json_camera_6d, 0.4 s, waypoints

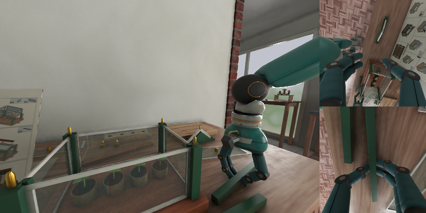R 217 191 292, 0 99 14, -51 -12 85, 8, tips 0 -13 144, 12 13 146, -12 13 146. L -314 -64 -5, 0 99 13, -60 -11 79, 45, tips 0 32 146, 12 -31 147, -12 -31 147. Base. Head -22 8. Camera 248, 0 -99 -14
{"right": {"position": [0.217, 0.191, 0.292], "rotation": [-0.858, 0.075, -0.508, -0.513, -0.120, 0.850], "gripper": 0.008, "thumb": [0.000, -0.013, 0.144], "index": [0.012, 0.013, 0.146], "middle": [-0.012, 0.013, 0.146]}, "left": {"position": [-0.314, -0.064, -0.005], "rotation": [-0.801, 0.080, -0.593, -0.598, -0.108, 0.794], "gripper": 0.045, "thumb": [0.000, 0.032, 0.146], "index": [0.012, -0.031, 0.147], "middle": [-0.012, -0.031, 0.147]}, "base": [0.000, 0.000, 0.000], "head": [-0.382, 0.140]}

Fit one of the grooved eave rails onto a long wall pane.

{"right": {"position": [0.216, 0.168, 0.289], "rotation": [-0.858, 0.075, -0.508, -0.513, -0.120, 0.850], "gripper": 0.000, "thumb": [0.000, 0.016, 0.127], "index": [0.012, -0.010, 0.134], "middle": [-0.012, -0.011, 0.134]}, "left": {"position": [-0.314, -0.064, -0.004], "rotation": [-0.801, 0.080, -0.593, -0.598, -0.108, 0.794], "gripper": 0.045, "thumb": [0.000, 0.032, 0.146], "index": [0.012, -0.031, 0.147], "middle": [-0.012, -0.031, 0.147]}, "base": [0.000, 0.000, 0.000], "head": [-0.382, 0.140]}
